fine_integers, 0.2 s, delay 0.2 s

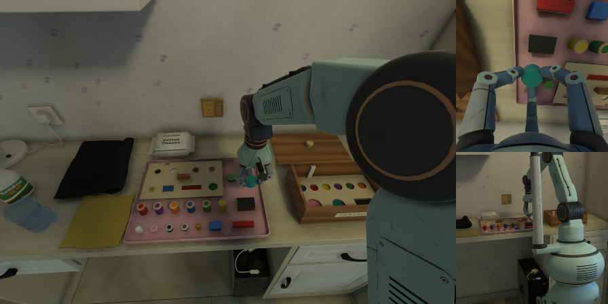R 450 114 90, -4 0 -100, 42 91 -1, 33, tips 0 -24 146, 21 12 146, -22 12 146. Base. Head -3 46. Camera 57 206 617, 70 -3 -72, -5 -100 0
45019,11436,9024,-6680,-30259,87,3273,0,-2394,14600,2114,1230,14586,-2161,1198,14594,0,0,0,-494,7977

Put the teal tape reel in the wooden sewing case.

43137,2986,12608,-6666,-30176,207,1802,0,-1606,14285,1068,652,14134,-1093,641,14168,5,14,0,-502,7979
